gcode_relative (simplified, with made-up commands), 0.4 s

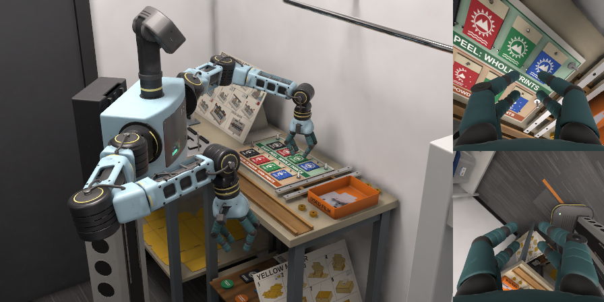R 364 -298 191, 17 0 -98, -98 0 -17, 30, tips 19 -23 131, 19 23 131, -19 23 131, -19 -23 131. L 415 489 62, -1 0 -100, 98 -19 -1, 27, tips 18 22 131, 19 -22 131, -19 -22 131, -19 21 131. Base. Camera 636 -1456 1018, -22 87 -44, 97 24 -2

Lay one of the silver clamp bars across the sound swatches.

T1 G91 G1 X0.2 Y-0.3 Z-0.1 A0.0 B0.0 C0.0 S30.4
T2 G91 G1 X44.9 Y-66.8 Z-3.8 A-0.3 B-0.2 C-23.3 S29.2
T2 M100 (thumb) 0.0 1.1 -0.6
T2 M100 (index) 0.0 -3.7 0.0
T2 M100 (middle) 0.0 -1.1 1.3
T2 M100 (ring) 0.0 3.4 0.0
